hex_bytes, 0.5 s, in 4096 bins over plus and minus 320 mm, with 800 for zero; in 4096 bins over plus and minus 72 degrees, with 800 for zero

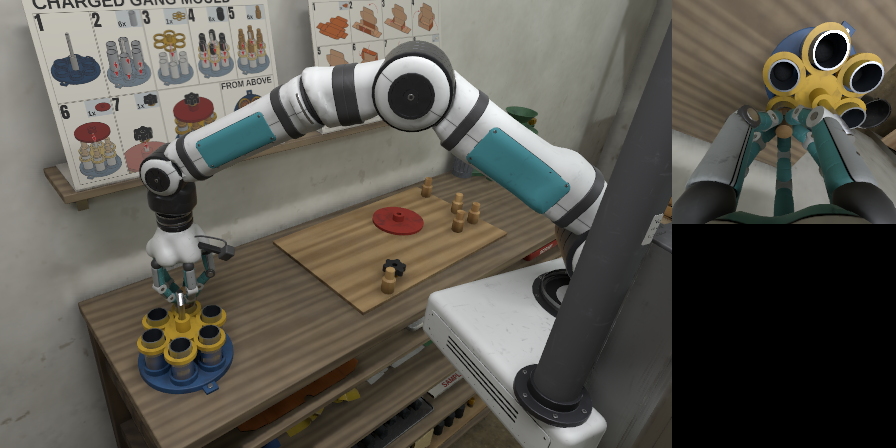R -241 608 733, 1 100 2, -96 1 -28, 17, tips 0 -16 147, 15 -5 147, 10 13 148, -10 14 147, -16 -5 147. Base. Camera 723, 4 52 86, 100 -7 0

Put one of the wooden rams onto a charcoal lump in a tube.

7FA7DF7A5800800800D5A8007CF80582F7F180482382B8057E082B8057CE7EF805800800800
